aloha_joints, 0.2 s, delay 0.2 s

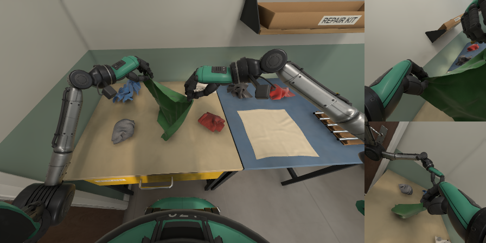R joints 56 53 -46 117 103 -52 -32, 439 -34 1023, 8 43 -90, 19 88 43, 0, tips 13 54 119, 22 54 125, 3 56 126, -13 49 122, -28 51 110. L joints 24 25 -3 113 64 -55 -25, 565 136 1019, 47 -44 -77, -58 50 -64, 0, tips 13 -47 121, 21 -56 126, 4 -55 125, -12 -50 122, -28 -52 109. Torso joints 254. Base. Head 0 46. Camera 128 0 1299, 61 0 -79, 0 -100 0
[0.415, 0.443, -0.059, 1.971, 1.118, -0.960, -0.444, 0.00, 0.013, -0.047, 0.121, 0.021, -0.056, 0.126, 0.004, -0.055, 0.125, -0.012, -0.050, 0.122, -0.028, -0.052, 0.109, 0.971, 0.929, -0.810, 2.039, 1.800, -0.907, -0.565, 0.00, 0.013, 0.054, 0.119, 0.022, 0.054, 0.125, 0.003, 0.056, 0.126, -0.013, 0.049, 0.122, -0.028, 0.051, 0.110, 0.254, 0.000, 0.000, 0.000, 0.000, 0.803]

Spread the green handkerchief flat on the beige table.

[0.412, 0.442, -0.029, 2.120, 0.842, -1.025, -0.148, 0.00, 0.019, -0.067, 0.111, 0.020, -0.040, 0.118, 0.005, -0.050, 0.122, -0.012, -0.050, 0.122, -0.028, -0.052, 0.109, 1.076, 0.753, -0.760, 1.726, 1.977, -1.130, -0.817, 0.00, 0.018, 0.068, 0.111, 0.020, 0.039, 0.118, 0.005, 0.047, 0.121, -0.013, 0.050, 0.122, -0.028, 0.050, 0.110, 0.254, 0.000, 0.000, 0.000, 0.000, 0.803]
